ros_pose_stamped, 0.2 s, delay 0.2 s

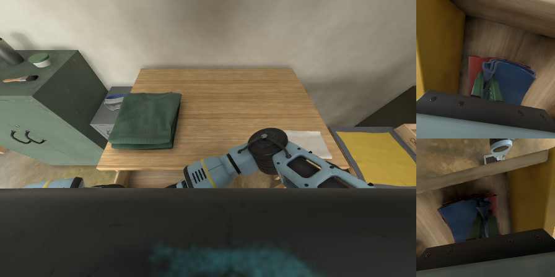R 205 102 697, -10 0 -99, -99 -1 10, 10. L 205 291 692, -11 -1 -99, 99 1 -11, 10. Base. Head 0 57. Camera 157 0 1352, 54 0 -84, 0 -100 0
right_pose: {position: {x: 0.2052, y: 0.1020, z: 0.6966}, orientation: {x: 0.710, y: -0.702, z: -0.036, w: 0.035}}
right_gripper: {position: 0.0103}
left_pose: {position: {x: 0.2051, y: 0.2914, z: 0.6923}, orientation: {x: -0.702, y: -0.710, z: 0.041, w: 0.037}}
left_gripper: {position: 0.0100}
base: {forward: 0.0000, left: 0.0000, turn_left: 0.000}
head: {pan: 0.001, tilt: 1.001}

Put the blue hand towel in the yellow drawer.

right_pose: {position: {x: 0.2048, y: 0.1013, z: 0.6971}, orientation: {x: 0.710, y: -0.702, z: -0.036, w: 0.035}}
right_gripper: {position: 0.0453}
left_pose: {position: {x: 0.2051, y: 0.2914, z: 0.6933}, orientation: {x: -0.702, y: -0.710, z: 0.041, w: 0.037}}
left_gripper: {position: 0.0450}
base: {forward: 0.0001, left: -0.0002, turn_left: 0.000}
